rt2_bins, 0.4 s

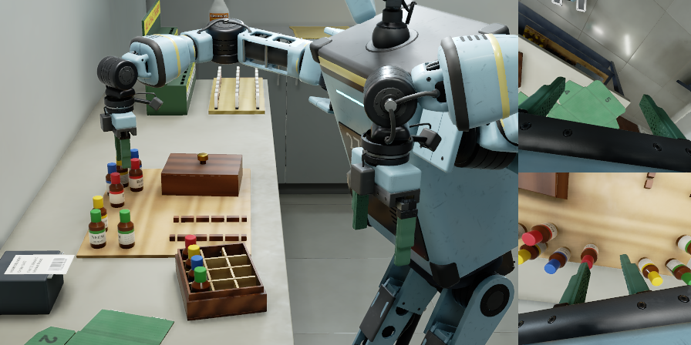R 523 -432 140, 0 0 -100, -4 100 0, 45. L 314 399 283, 0 0 -100, 0 100 0, 110. Base. Camera 818 1233 761, -33 -87 -37, -93 36 0

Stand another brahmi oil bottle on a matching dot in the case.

0 135 62 120 128 128 128 150 128 128 128 128 128 128 0 128 128 128
